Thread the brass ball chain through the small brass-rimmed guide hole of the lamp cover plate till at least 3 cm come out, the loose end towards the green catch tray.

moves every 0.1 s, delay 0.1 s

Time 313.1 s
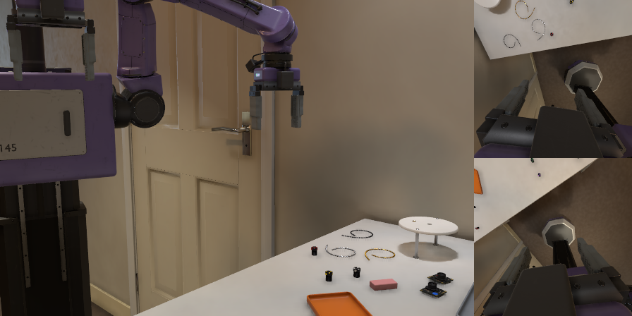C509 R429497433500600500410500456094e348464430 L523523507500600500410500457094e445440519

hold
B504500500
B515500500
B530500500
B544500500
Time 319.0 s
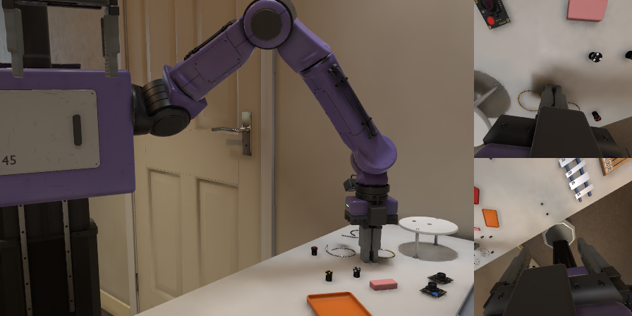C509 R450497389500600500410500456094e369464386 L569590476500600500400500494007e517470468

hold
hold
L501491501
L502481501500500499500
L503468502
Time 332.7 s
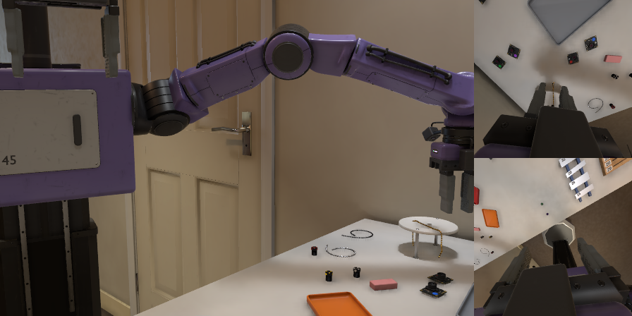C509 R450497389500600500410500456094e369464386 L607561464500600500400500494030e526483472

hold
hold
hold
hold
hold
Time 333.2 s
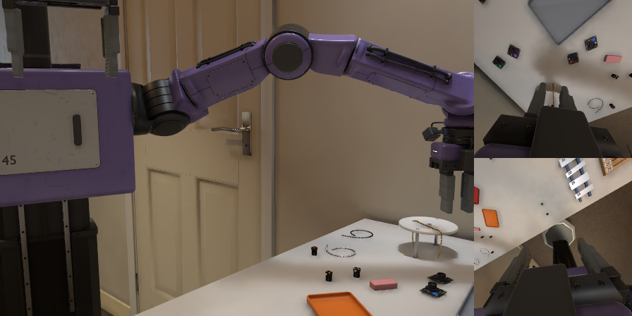C509 R450497389500600500410500456094e369464386 L607561464500600500400500494030e526483472

done
